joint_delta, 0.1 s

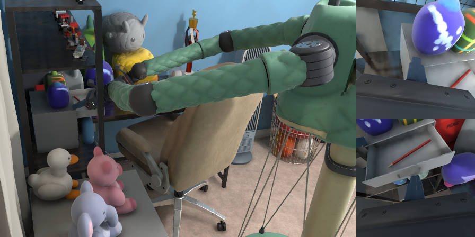R joints 67 27 -87 75 50 -26 26, 1014 -12 200, 63 49 -61, 61 -79 0, 0. L joints 73 28 -99 75 11 -68 102, 1047 202 224, 81 36 -47, 41 -91 0, 0. Torso joints 829. Camera 49 1486 1074, 31 -82 -49, -92 -39 7

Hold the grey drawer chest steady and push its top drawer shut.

R505486496480515504489500 L497498500494500504500500
